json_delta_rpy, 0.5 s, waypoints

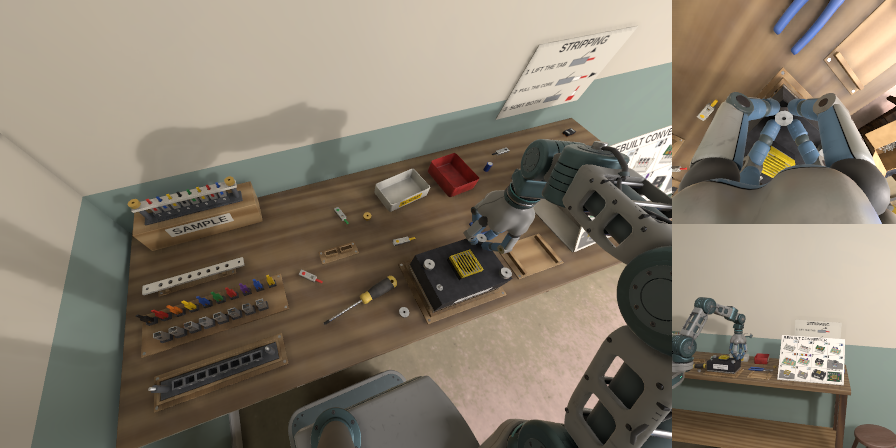R 423 412 105, 0 0 -100, -5 -100 0, 23, tips 0 -21 157, 20 0 158, 0 21 158, -21 0 158. Base. Head 70 58. Camera -37 228 696, 18 50 -85, 94 -34 0

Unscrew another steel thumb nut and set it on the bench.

{"arm": {"position": {"x": 0.0, "y": 0.2, "z": -0.4}, "rotation": {"roll": -0.1, "pitch": 0.0, "yaw": 48.2}, "grip": 0.02, "thumb": {"thumb_x": 0.0, "thumb_y": 24.0, "thumb_z": -14.5}, "index": {"index_x": -36.9, "index_y": 0.0, "index_z": -26.4}, "middle": {"middle_x": 0.0, "middle_y": -36.2, "middle_z": -24.3}, "ring": {"ring_x": 36.0, "ring_y": 0.0, "ring_z": -24.4}}, "base": {"forward": -0.1, "left": 0.0, "turn_left": 0.0}, "head": {"pan": -0.1, "tilt": 0.0}}
